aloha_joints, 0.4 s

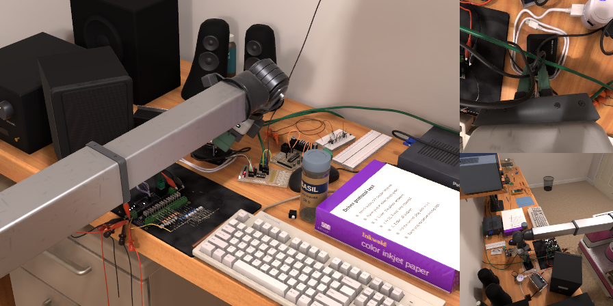R joints 93 92 295 290 28 -104 70, -32 -1091 801, 47 18 -86, 36 -93 0, 10. Camera -924 -2 1661, 53 -66 -53, -78 -63 1
[1.622, 1.608, 0.295, 0.290, 0.492, -1.811, 1.223, 0.11]

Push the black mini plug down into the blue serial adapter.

[1.622, 1.603, 0.295, 0.290, 0.492, -1.807, 1.221, 0.01]
